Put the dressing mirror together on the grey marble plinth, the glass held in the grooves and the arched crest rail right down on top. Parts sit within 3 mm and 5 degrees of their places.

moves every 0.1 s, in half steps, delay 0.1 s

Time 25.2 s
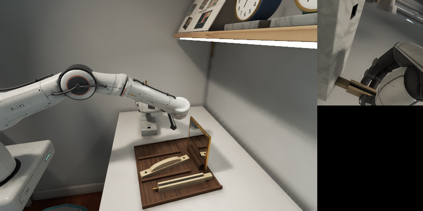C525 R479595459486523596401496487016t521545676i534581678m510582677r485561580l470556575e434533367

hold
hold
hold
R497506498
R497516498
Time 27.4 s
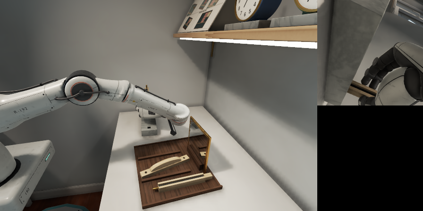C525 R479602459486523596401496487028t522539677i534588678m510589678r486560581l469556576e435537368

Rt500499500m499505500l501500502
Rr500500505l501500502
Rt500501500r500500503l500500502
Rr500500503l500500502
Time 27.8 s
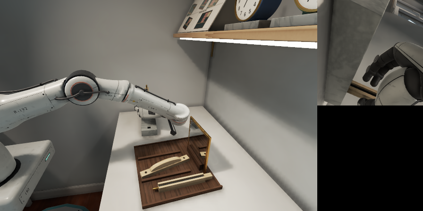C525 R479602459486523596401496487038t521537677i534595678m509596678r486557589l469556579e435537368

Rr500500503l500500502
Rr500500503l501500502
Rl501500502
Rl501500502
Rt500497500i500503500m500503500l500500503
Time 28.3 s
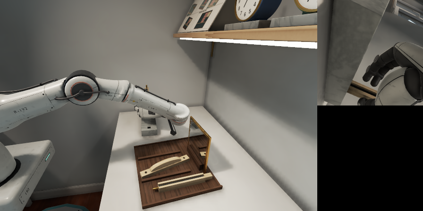C525 R479602459486523596401496487037t521537677i534595678m509596678r486557594l470556582e435537368

R498494499t500495500i500506500m500505500
R498486499
R499474497l501500501
R498462496
R498452496
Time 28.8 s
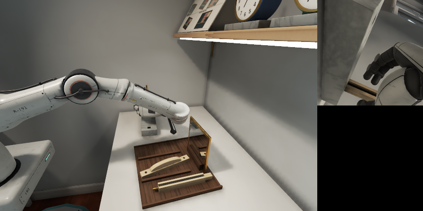C525 R479597459486523596401496487047t521532677i534601678m509601678r486557594l470556585e434534368

R498446499
R498444499
R498444499
R498444499
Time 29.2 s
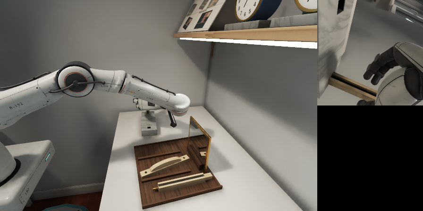C525 R479586459487523596401496487048t521532677i534601678m509601678r486557594l470556585e432527367

R498444499
R497444498
R498444496
R499444497501502503500
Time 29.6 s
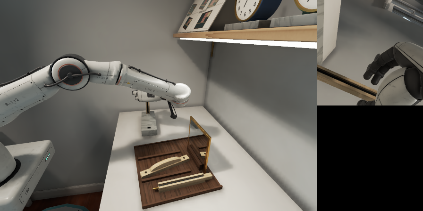C525 R479575459487523596401496487048t521532677i534601678m509601678r486557594l470556585e430522366

R501444496499504504500
R501444491495510511500
R502444487492518519500
R502446479488524528500
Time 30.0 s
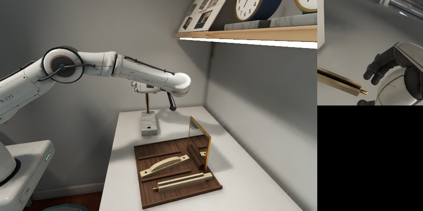C525 R480563458491526596401489494048t521532677i534601678m509601678r486557594l470556585e426513363

R503448473486530536500
R503454471486534539500
R502462468486534539500
R502470465485534541500
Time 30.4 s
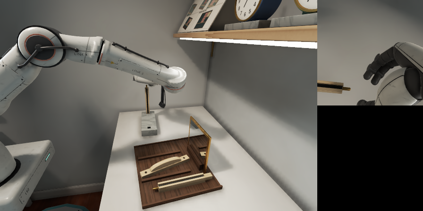C525 R482553452507537593411460523048t521532677i534601678m509601678r486557594l470556585e418500356

R503474463485536541500
R505482460486536539500
R506488458486534539500
R507496457486534539500
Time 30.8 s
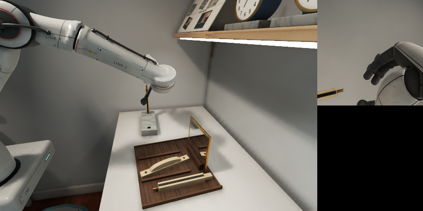C525 R484550444516550585433442547048t521532677i534601678m509601678r486557594l470556585e408489350

R510502456488536540500
R514506454489538538500
R516510453489538538500
R519514453490538537500
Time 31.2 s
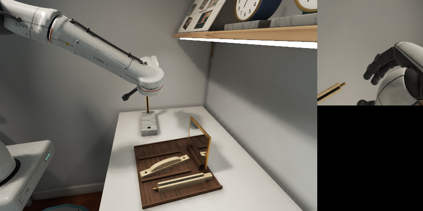C525 R487552433521564573474431568048t521532677i534601678m509601678r486557594l470556585e399483345

R523518451490540537500
R527518448488540536500
R530520448491540535500
R531520446492542533500
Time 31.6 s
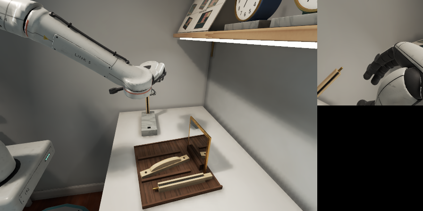C525 R493557423521574563511434574048t521532677i534601678m509601678r486557594l470556585e392479342

R531520446493544532500
R529518445493546532500
R529520445495546530500
R526518443494546527500
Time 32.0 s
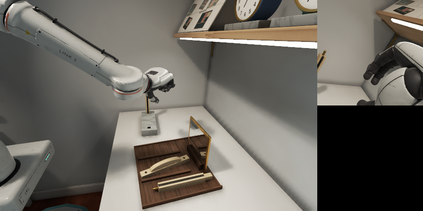C525 R500563411520582553551445566048t521532677i534601678m509601678r486557594l470556585e386476340

R523516441497548527500
R517514442498550525500
R514516442499550523500
R509516443500550522500
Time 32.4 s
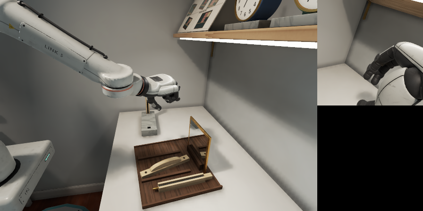C525 R505568397519587546581460542048t521532677i534601678m509601678r486557594l470556585e379474339

R504518440500552522500
R498518441501552517500
R496520440502552516500
R494524441503552517500
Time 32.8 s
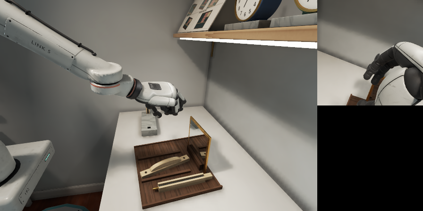C525 R506572384522589540596474505048t521532677i534601678m509601678r486557594l470556585e372472338

R493528438504554515500
R491532437506554513500
R490536436504554512500
R491538434505556511500
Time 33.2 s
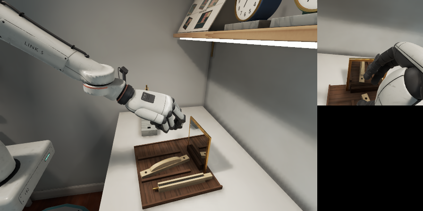C525 R504580367528590534591487460048t521532677i534601678m509601678r486557594l470556585e370472339

R492542432504558508500
R493542435503558507500
R491546437504558505500
R491546434502558504500
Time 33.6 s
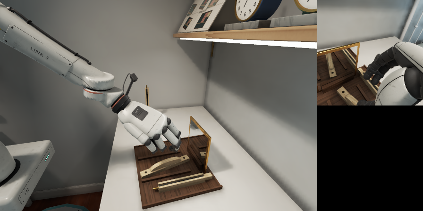C525 R503588354535590525569493428048t521532677i534601678m509601678r486557594l470556585e375473340

R491546437500556500500
R490540446498550499500
R489534455497544498500
R492522468497532498500
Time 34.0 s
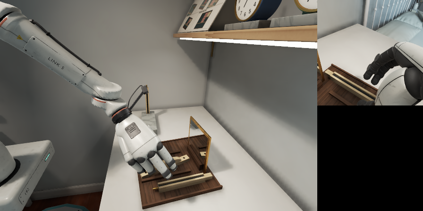C525 R501598339542590510534494406048t521532677i534601678m509601678r486557594l470556585e384476343

R495512482497518498500
R500504493
hold
hold
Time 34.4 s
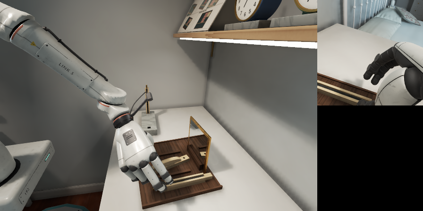C525 R500600335545589503523492403048t521532677i534601678m509601678r486557594l470556585e387477344

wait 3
R497500501
R499500502
hold
hold
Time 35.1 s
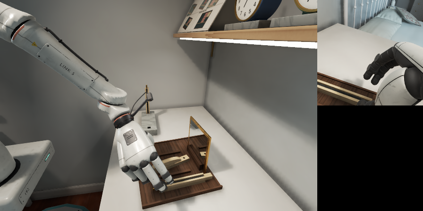C525 R500600336544590503523492403048t521532677i534601678m509601678r486557594l470556585e387477345

hold
R497514501t500506500i500495500m500495500
R497530501502500501500
R499538502i500495500
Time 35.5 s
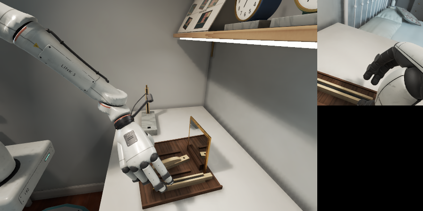C525 R500605336544590504523493403038t521537677i534597678m509597678r486557594l470556585e389478345

R499538502t500504500i500495500m500495500
R497534501t500504500i500495500m500495500
R497530501t500504500i500495500m500495500
R498520499t500504500i500495500m500495500
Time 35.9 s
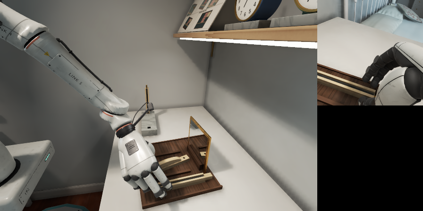C525 R500612336544590504523493403030t521541677i534592678m509592678r486557594l470556585e394481347

R498514499t500504500i500495500m500495500
R498506499t500504500i500495500m500495500
R498502499t500504500i500495500m500495500
R498500499t500504500i500495500m500495500
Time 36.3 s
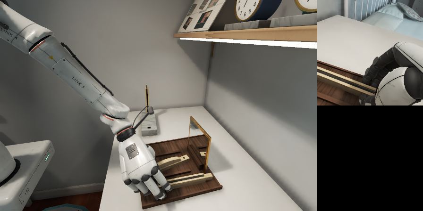C525 R500614336544590504523493403020t522545677i534587678m509586678r486557594l470556585e396481347

Rt500499500i499500500m500499500
Rt500510497i499495498m500496498r500500498l500500498
Rt502521493i498490496m500492496r500500496l500500496
Rt502529490i498486495m499488494r500500496l501500496
R500494500t502527491r500500496l501501496
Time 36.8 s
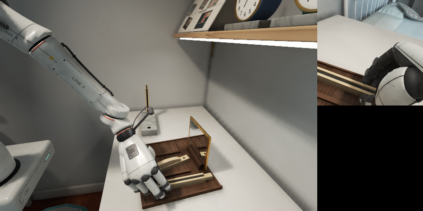C525 R500614336544590504523493403017t522547676i534585678m509584677r486557590l470556581e396481347

R500486500r500500496l501501496
R497470498t503526491r500500496
R493456496497502501500r500501496l500501497
R484438495489502505500r500501496l500501497
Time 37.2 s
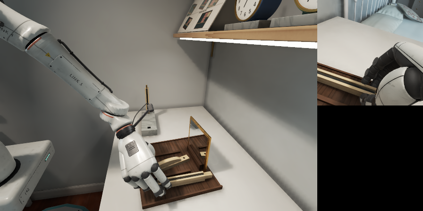C525 R500609336544590503523492403016t521547676i534585678m508584677r486557586l470557577e392479346

R473426497482500510500
R463422509476494515500r500501496l500501497
R461422527471488522500
R470428549468480527500
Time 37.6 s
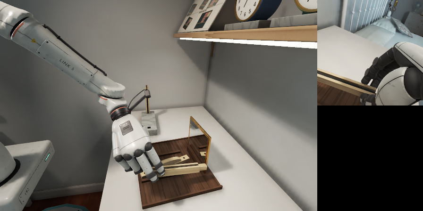C525 R492592337534593489529478407016t521547676i534585678m508584677r486558581l469559574e382475346

R483436570470472528500r499502498l500501498
R497444584471464526500
R506448593472460525500
R510450598472460525500
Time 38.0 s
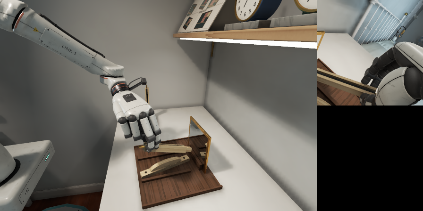C525 R490579354520594473556467424016t521547676i534585678m508584677r486560579l469560572e379475349

R514450603470460523500
R511450603467460524500
R509452602467462524500
R504454599466468526500
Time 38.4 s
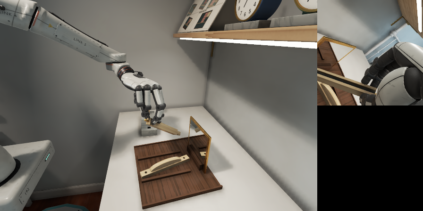C525 R492567379512587452583465457016t521547676i534585678m508584677r486560579l469560572e381477357

R501458597465472527500
R495468595464474529500
R490476592463474531500
R485482591463474531500
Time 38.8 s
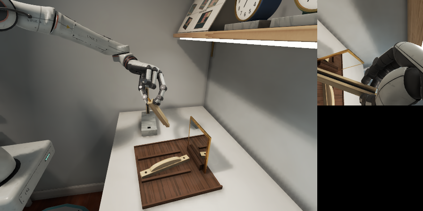C525 R490560399505572430596477483016t521547676i534585678m508584677r486560579l469560572e387484370

R482488589464474529500
R479492589465472527500
R477496586466472526500
R478504574470474521500
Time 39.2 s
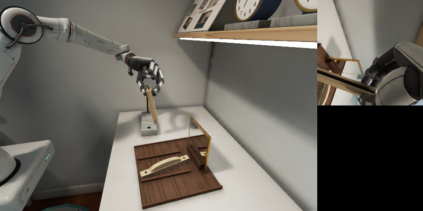C525 R486557416508554416600494505016t521547676i534585678m508584677r486560579l469560572e390493384

R481514557476480515500
R488520533486488510500
R495522516494492506500
R498516503
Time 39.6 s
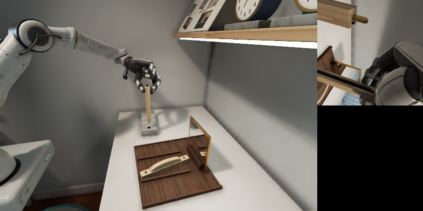C525 R484561425513543411599503516016t521547676i534585678m508584677r486560579l469560572e390498390

R497510498
hold
R499500497
R499498497
hold
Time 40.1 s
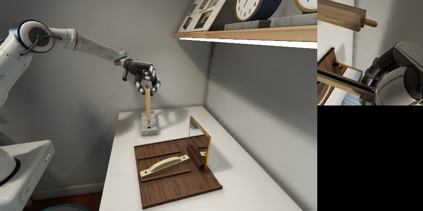C525 R484563425513544411599503516016t521547676i534585678m508584677r486560579l469560572e390499390

hold
hold
R498496496
R499496494
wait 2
